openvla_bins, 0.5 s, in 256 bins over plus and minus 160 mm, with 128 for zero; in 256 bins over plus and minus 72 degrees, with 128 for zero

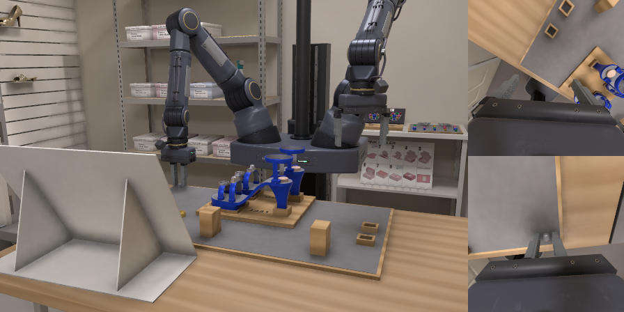R -184 89 1430, 2 98 21, -89 -8 44, 25. L 330 -40 1101, 2 98 21, -99 4 -10, 110. Base. Camera 1199, -2 -98 -22

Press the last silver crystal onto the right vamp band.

128 126 127 128 128 128 15 128 128 128 128 128 128 254 128 128 128
